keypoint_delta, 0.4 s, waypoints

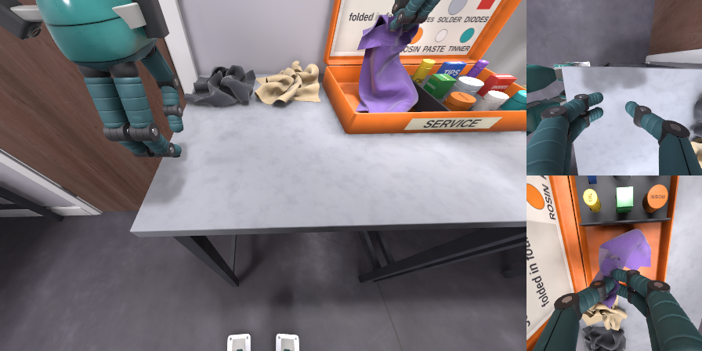R 234 72 390, 0 100 1, 3 1 -100, 0, tips 0 -7 144, 12 5 145, -12 6 145. L -121 145 181, 0 100 0, 1 0 100, 30, tips 0 24 145, 12 -23 147, -12 -23 147. Base. Head 0 52. Camera 214, 0 79 61, 100 0 0

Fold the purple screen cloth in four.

R499526524500499500500499500t500518490i500486494m500488494 L500500500500500504500500495t500500500i500500500m500499500 B500500500
